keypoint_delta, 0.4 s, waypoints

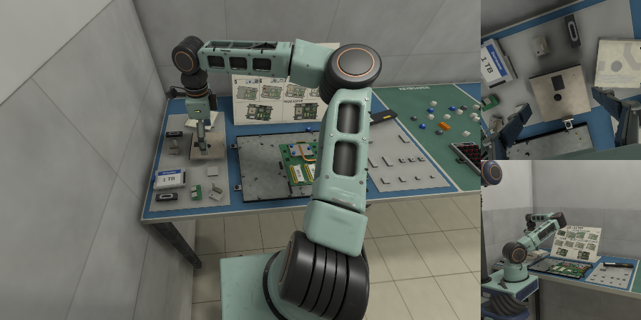R -119 496 485, 1 100 -1, -5 1 100, 131. Base. Head -6 52. Camera 1399, 0 79 62, 100 0 0

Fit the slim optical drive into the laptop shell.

R499531499500501502497498502
